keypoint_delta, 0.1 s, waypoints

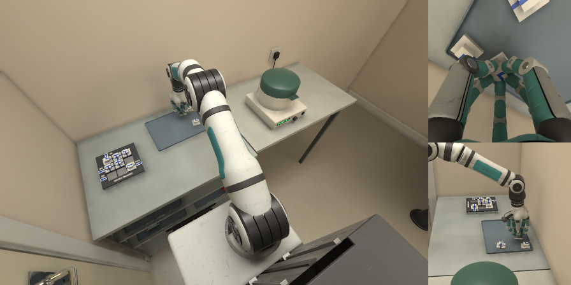R -180 735 778, -4 100 7, -95 -2 -32, 19, tips 0 -18 146, 16 -5 146, 9 15 146, -9 15 146, -16 -5 146. Base. Camera 790, 0 80 60, 100 0 0

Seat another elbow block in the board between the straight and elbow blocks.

R450462436493500487517501510t500516491i479506487m488482487r512483488l519505488 B500500500
